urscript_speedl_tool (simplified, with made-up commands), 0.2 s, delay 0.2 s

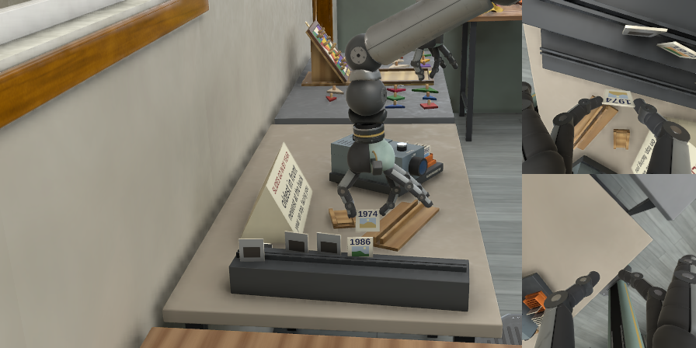R 486 510 2255, 0 100 0, 83 0 56, 27, tips 0 -23 145, 23 99 132, 0 21 147, -23 103 129. L 195 577 1367, 6 100 0, -100 6 7, 43, tips 0 45 144, 23 -103 128, 0 -16 146, -23 -103 128. Base. Camera 702, -2 34 94, 100 6 0

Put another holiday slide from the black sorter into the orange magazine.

right: speedl(in_tool([0.000, 0.000, 0.000, 0.00, 0.00, 0.00]), a=5)
right: rq_move(200)
right: set_thumb([0.000, 0.000, 0.000])
right: set_index([0.000, 0.000, 0.000])
right: set_middle([0.000, 0.000, 0.000])
right: set_ring([0.000, 0.000, 0.000])
left: speedl(in_tool([-0.226, -0.070, -0.056, -0.06, 0.00, -0.33]), a=5)
left: rq_move(197)
left: set_thumb([0.000, 0.000, 0.000])
left: set_index([0.000, 0.000, 0.000])
left: set_middle([0.000, 0.000, 0.000])
left: set_ring([0.000, 0.000, 0.000])
set_base([0.000, 0.000, 0.00])
